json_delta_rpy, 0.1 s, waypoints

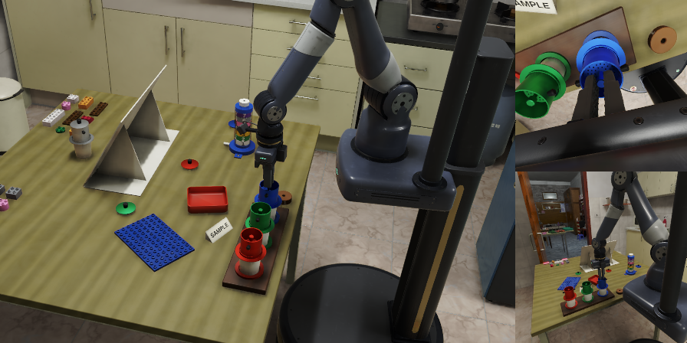R 363 161 925, -5 1 -100, -19 -98 0, 10. Base. Camera 309 1411 1813, 6 -82 -57, -99 -10 5

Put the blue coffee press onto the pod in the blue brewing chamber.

{"arm": {"position": {"x": -0.5, "y": 0.4, "z": -12.4}, "rotation": {"roll": 0.0, "pitch": -0.1, "yaw": 0.0}, "grip": 0.07}, "base": {"forward": 0.2, "left": 0.5, "turn_left": 0.0}}
